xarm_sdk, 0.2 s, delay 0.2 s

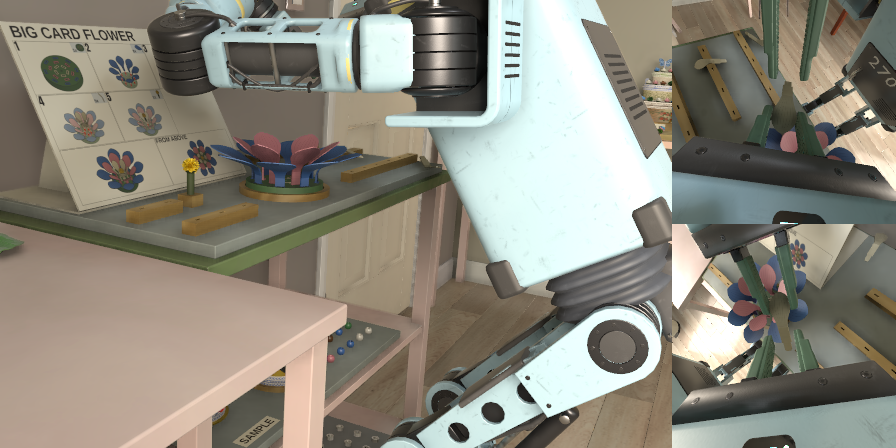R 395 -109 1047, 20 51 -84, 81 -57 -15, 28. L 429 -58 1026, -46 -55 -70, -77 64 0, 33. Base. Camera -244 1119 1085, 44 -86 -25, -88 -47 5
right.set_servo_cartesian([394.7, -109.5, 1046.6, -169.6, -31.4, 49.6])
right.set_gripper_position(220)
left.set_servo_cartesian([428.9, -57.7, 1026.4, -179.9, -45.6, -129.8])
left.set_gripper_position(252)
base.move(0.0, 0.0, 0.0)

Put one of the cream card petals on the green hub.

right.set_servo_cartesian([393.0, -114.2, 1053.6, -169.6, -31.4, 49.6])
left.set_servo_cartesian([428.9, -57.7, 1026.5, -179.9, -45.6, -129.8])
left.set_gripper_position(233)
base.move(-0.3, 0.0, 0.0)
